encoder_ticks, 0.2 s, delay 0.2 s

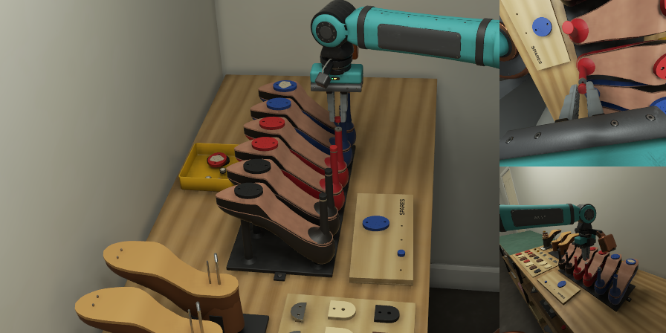R joints 11 -1 93 0 88 72, 637 -112 219, 0 0 -100, 99 13 0, 14. Base. Camera 216 1468 1174, 32 -77 -55, -94 -33 -8
2173,2037,3101,2049,3053,2862,14,0,0,2048

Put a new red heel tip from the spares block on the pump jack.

2172,2037,3118,2049,3036,2863,0,0,0,2048
